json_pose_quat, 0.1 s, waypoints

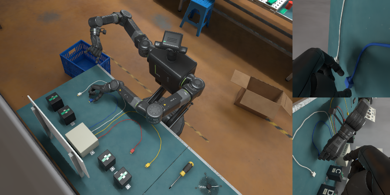R 400 -403 193, 71 0 -71, 1 100 0, 72, tips 15 -12 123, 15 106 124, 6 43 74, -10 40 67, -22 39 60. L 537 -237 23, 71 -3 -71, 5 100 0, 16, tips 15 -25 124, 15 -69 126, 6 -44 74, -10 -40 66, -21 -39 59. Base. Camera 943 493 1221, -47 -34 -82, -70 70 11
{"right": {"position": [0.400, -0.403, 0.193], "rotation": [0.383, 0.003, 0.924, 0.000], "gripper": 0.072, "thumb": [0.015, -0.012, 0.123], "index": [0.015, 0.106, 0.124], "middle": [0.006, 0.043, 0.074], "ring": [-0.010, 0.040, 0.067], "little": [-0.022, 0.039, 0.060]}, "left": {"position": [0.537, -0.237, 0.023], "rotation": [0.383, 0.025, 0.923, -0.008], "gripper": 0.016, "thumb": [0.015, -0.025, 0.124], "index": [0.015, -0.069, 0.126], "middle": [0.006, -0.044, 0.074], "ring": [-0.010, -0.040, 0.066], "little": [-0.021, -0.039, 0.059]}, "base": [0.000, 0.000, 0.000]}

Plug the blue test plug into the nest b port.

{"right": {"position": [0.401, -0.403, 0.194], "rotation": [0.384, 0.003, 0.923, 0.000], "index": [0.016, 0.106, 0.124], "little": [-0.021, 0.039, 0.060]}, "left": {"position": [0.541, -0.237, 0.017], "gripper": 0.017, "index": [0.015, -0.069, 0.125], "ring": [-0.010, -0.040, 0.065]}, "base": [0.000, 0.001, 0.000]}
